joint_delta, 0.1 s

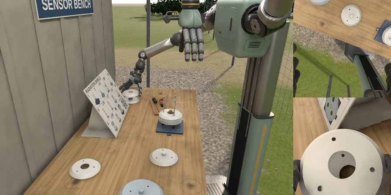R joints 40 51 -54 49 -52 27 107, 598 -394 65, 38 61 -69, 86 -51 1, 119, tips 0 -69 146, 23 90 139, 0 68 148, -23 88 141. L joints 156 51 -140 113 -84 36 -134, 449 351 496, 0 0 -100, 0 -100 0, 126, tips 0 76 145, 23 -74 147, 0 -74 147, -23 -74 147. Torso joints 938. Base. Camera 720 1159 660, -14 -92 -38, -99 15 0

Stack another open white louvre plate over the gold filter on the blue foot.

R456556551668499443571485t500525505i500493504m500460503r500502499 L499500500500501499500500 B500500500
